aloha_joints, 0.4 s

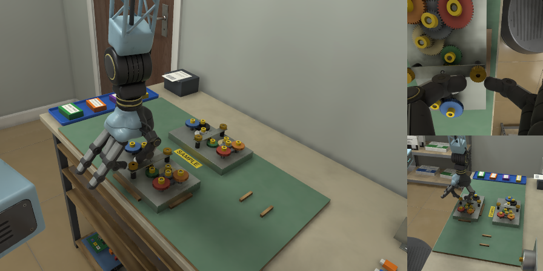R joints 12 41 23 135 -66 16 -94, 500 67 73, 1 0 -100, -96 27 -1, 26, tips 0 -25 157, 30 120 161, 0 24 161, -30 125 157. Torso joints 556. Camera 47 -420 596, 72 44 -54, 57 -82 10
[0.206, 0.710, 0.394, 2.351, -1.156, 0.276, -1.632, 0.17, 0.000, -0.025, 0.157, 0.030, 0.120, 0.161, 0.000, 0.024, 0.161, -0.030, 0.125, 0.157, 0.556]

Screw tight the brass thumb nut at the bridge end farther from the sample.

[0.231, 0.692, 0.352, 2.386, -1.200, 0.238, -1.636, 0.17, 0.000, -0.025, 0.157, 0.030, 0.125, 0.156, 0.000, 0.023, 0.160, -0.030, 0.125, 0.156, 0.556]
